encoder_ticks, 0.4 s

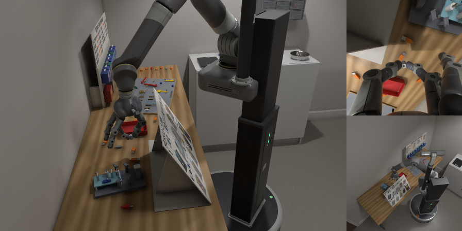R joints -79 39 -12 102 0 45 -13, 255 524 958, 1 2 -100, 47 88 3, 7, tips 0 -17 175, 30 95 176, 0 13 178, -30 95 176. Torso joints 850. Base. Camera -486 1220 1611, 52 -70 -50, -81 -58 -4
1147,2494,1910,3210,2050,2557,1898,7,0,-17,175,30,95,176,0,13,178,-30,95,176,850,0,0,2048

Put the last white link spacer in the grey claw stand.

1097,2572,1932,3044,2011,2636,1919,0,0,-9,172,30,95,176,0,-1,172,-30,95,176,850,0,0,2048
